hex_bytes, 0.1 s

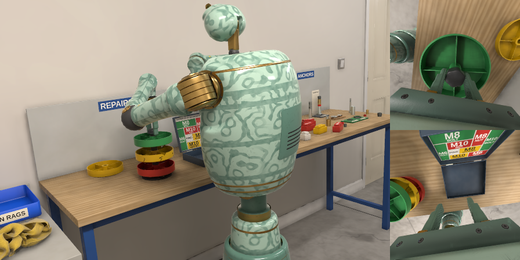R 4 259 1730, 0 100 0, 77 -1 64, 57. L -212 329 1575, 1 100 0, -65 0 76, 40. Base. Camera 532, -2 21 98, 100 8 0

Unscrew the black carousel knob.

8008008008008008007C28008008007FE7FE68EBA0800800800
